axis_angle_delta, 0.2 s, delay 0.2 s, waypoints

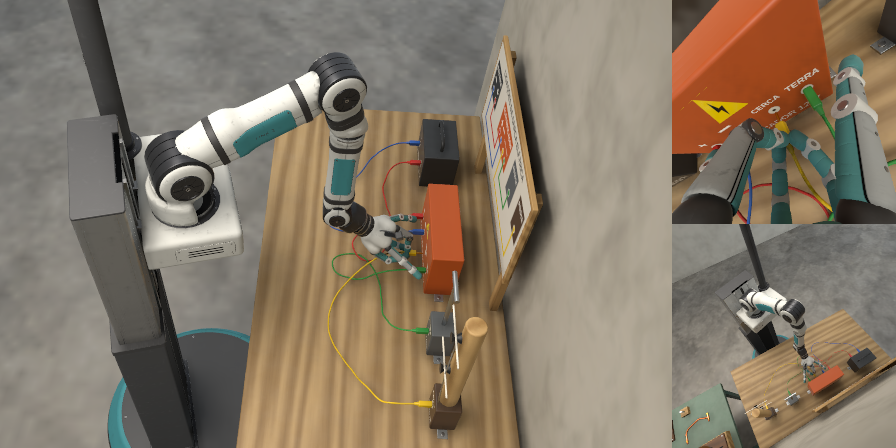R 601 10 71, 74 -19 -64, -63 15 -76, 3, tips 0 -3 138, 94 -30 144, 12 5 142, -12 5 142, -89 -29 145. Base. Camera 85 -1006 1600, 18 59 -79, 97 -24 5

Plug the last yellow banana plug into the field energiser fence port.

position: 1.2 -0.4 0.1; rotation: -0.03 -0.02 -1.00 1.0; gripper: 0.0; thumb: 0.0 0.0 0.1; index: 0.5 -0.2 -0.4; middle: -1.7 -0.4 -0.9; ring: 1.7 -0.3 -0.8; little: 0.1 0.0 0.0
base: 0.0 0.0 0.0
